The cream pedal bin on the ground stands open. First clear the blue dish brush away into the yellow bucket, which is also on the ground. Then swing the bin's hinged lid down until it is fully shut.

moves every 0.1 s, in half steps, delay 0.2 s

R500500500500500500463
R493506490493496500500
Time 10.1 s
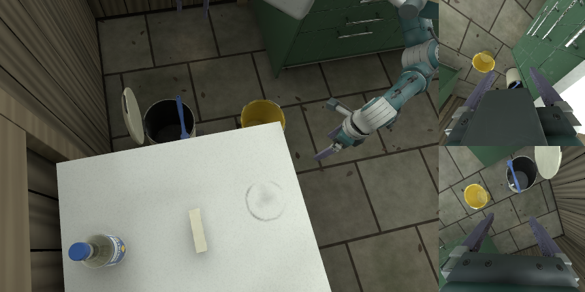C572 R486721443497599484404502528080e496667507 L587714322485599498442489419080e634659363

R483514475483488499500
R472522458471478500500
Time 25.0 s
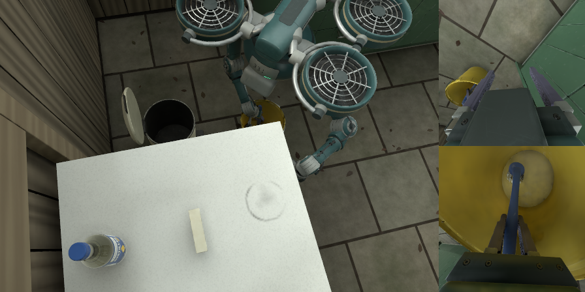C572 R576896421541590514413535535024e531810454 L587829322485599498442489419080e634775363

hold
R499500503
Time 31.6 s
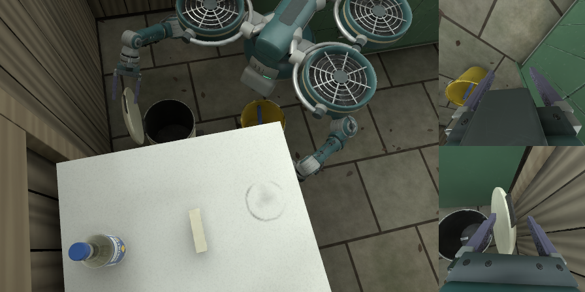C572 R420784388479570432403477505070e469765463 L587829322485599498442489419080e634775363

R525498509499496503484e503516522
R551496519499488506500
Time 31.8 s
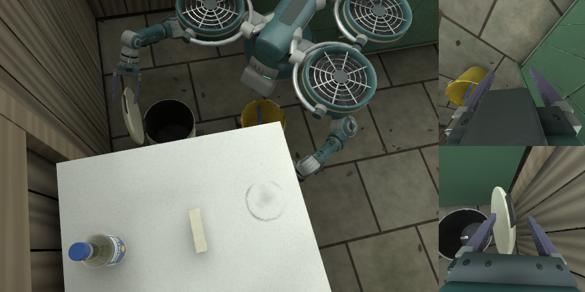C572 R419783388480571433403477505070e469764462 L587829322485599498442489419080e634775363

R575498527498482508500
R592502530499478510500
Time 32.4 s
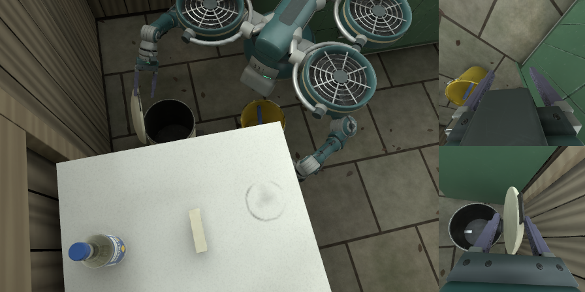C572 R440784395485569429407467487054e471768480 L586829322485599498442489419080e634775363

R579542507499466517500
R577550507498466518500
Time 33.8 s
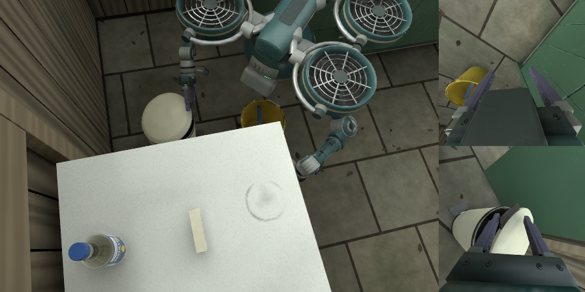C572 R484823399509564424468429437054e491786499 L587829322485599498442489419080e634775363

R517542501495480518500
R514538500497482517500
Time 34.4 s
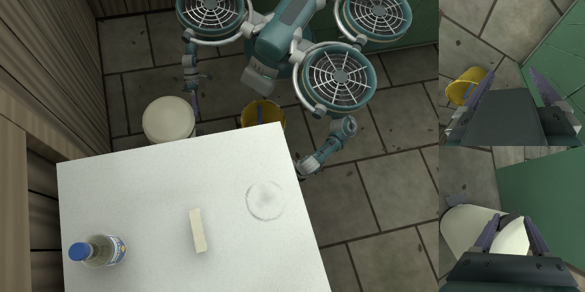C572 R490837400515563424499423436054e492788499 L587829322485599498442489419080e634775363

R502516499499492506500
R502514499499492506500
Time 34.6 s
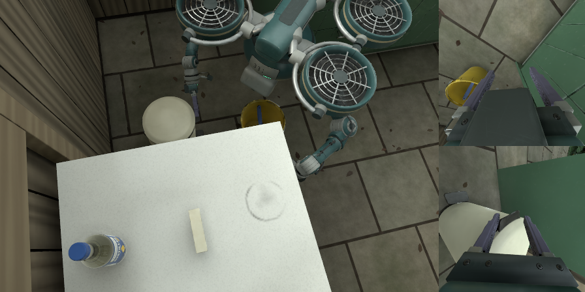C572 R490839400515563424502423436054e492788499 L587829322485599498442489419080e634775363

R501514497497492507500
R501514497497494507500
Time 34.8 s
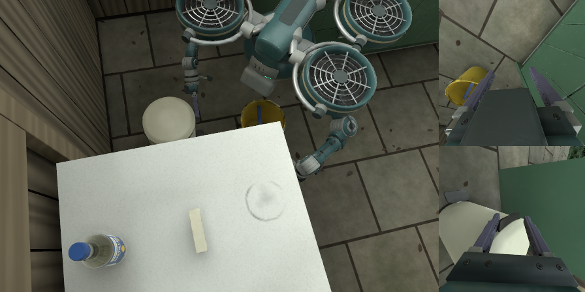C572 R491841400516563424507423437054e492788498 L587829322485599498442489419080e634775363

R501514497497494507500
R501514497499494506500
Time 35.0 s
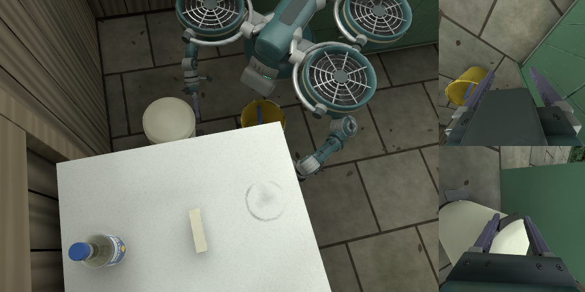C572 R491842400517563424509422438054e492789498 L587829322485599498442489419080e634775363

hold
R501504502501498502500
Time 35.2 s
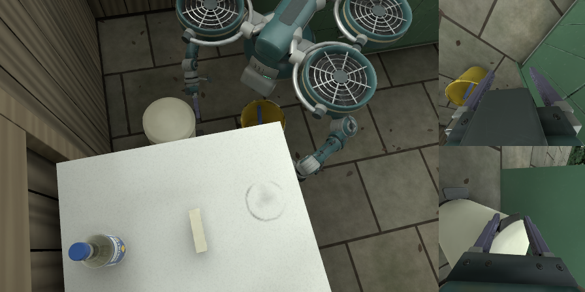C572 R491843400517562424512422439054e492789497 L587829322485599498442489419080e634775363

hold
R501500502
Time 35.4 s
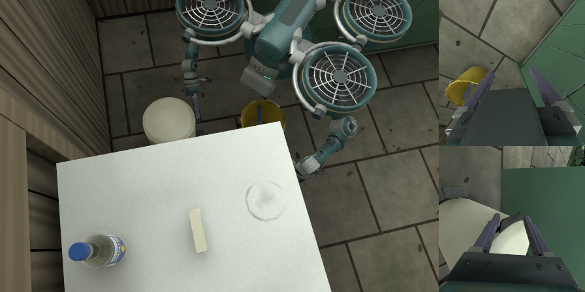C572 R491844400517563424514422439054e492789497 L587829322485599498442489419080e634775363

R499498503500500500526
R495484518
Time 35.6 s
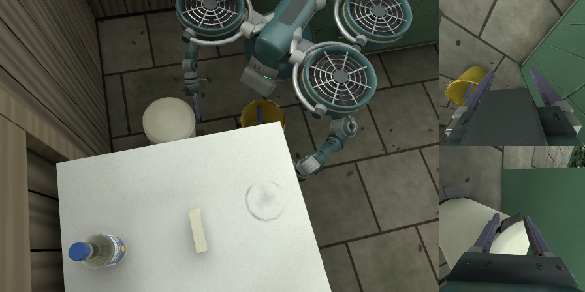C572 R491844400517563424514422439054e492789497 L587829322485599498442489419080e634775363

R491466537
R487442552e483430547
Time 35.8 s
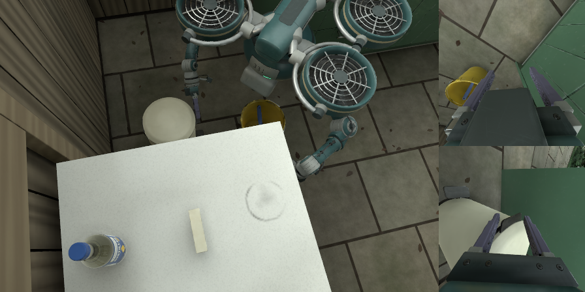C572 R491844400517563424514422439054e492789497 L587829322485599498442489419080e634775363

R487424552e490424550
R492426539e500440540
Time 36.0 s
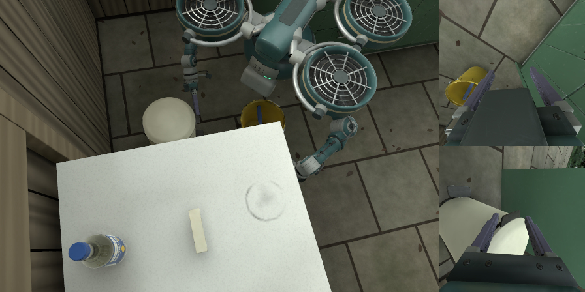C572 R490839405517563424514422439064e491785501 L587829322485599498442489419080e634775363

R498442523e514472529
R499466510
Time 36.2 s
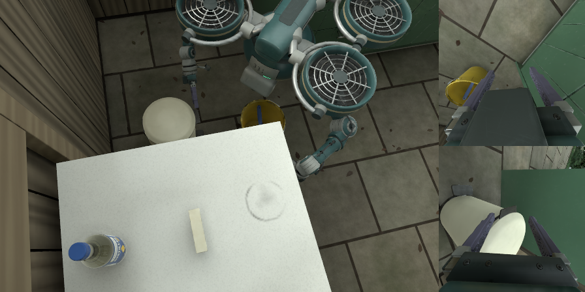C572 R488831410517563424514422438080e489777506 L586829322485599498442489419080e634775363

hold
hold
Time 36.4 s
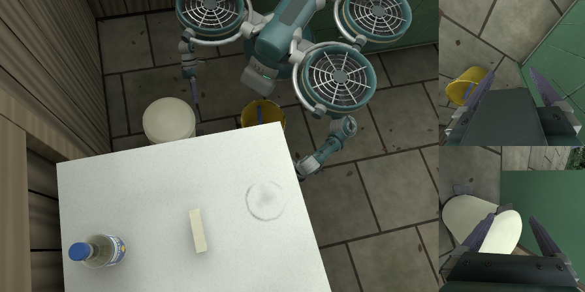C572 R488825412517563424514422438080e491773510 L587829322485599498442489419080e634775363

hold
hold
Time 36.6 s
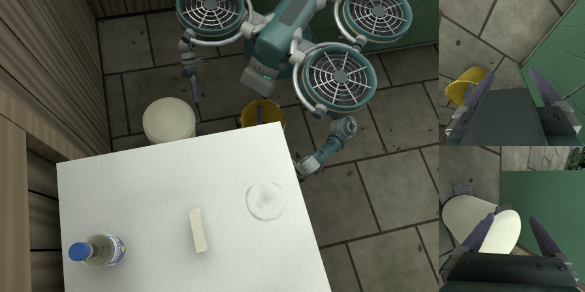C572 R489825412517563424514422439080e491773510 L587829322485599498442489419080e634775363

hold
hold
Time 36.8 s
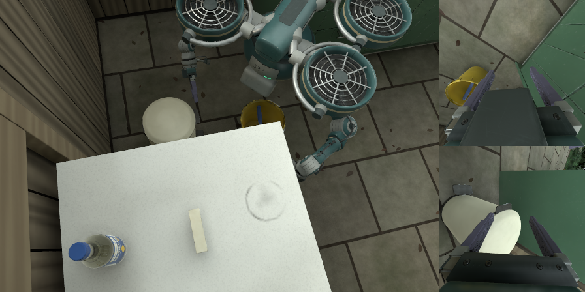C572 R488825412517563424514422439080e491773510 L587829322485599498442489419080e634775363

hold
hold
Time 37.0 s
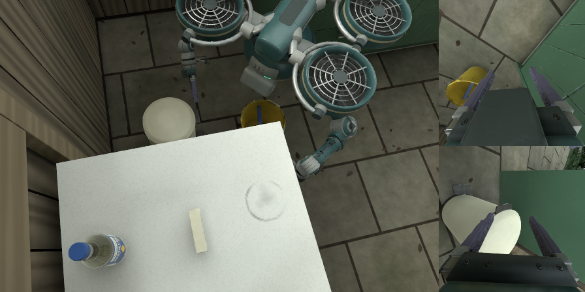C572 R488825412517563424514422439080e491773510 L587829322485599498442489419080e634775363

hold
hold
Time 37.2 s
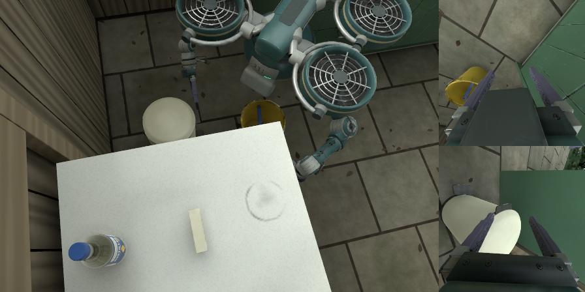C572 R488825412517563424514422439080e491773510 L587829322485599498442489419080e634775363

hold
hold
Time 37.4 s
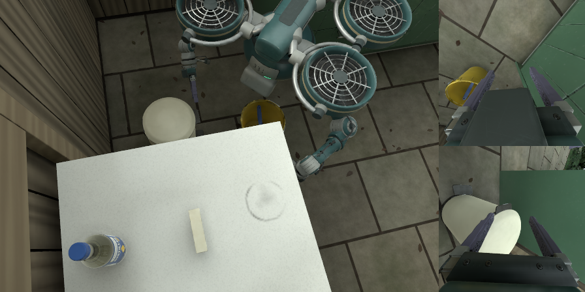C572 R488825412517563424514422439080e491773510 L587829322485599498442489419080e634775363

done
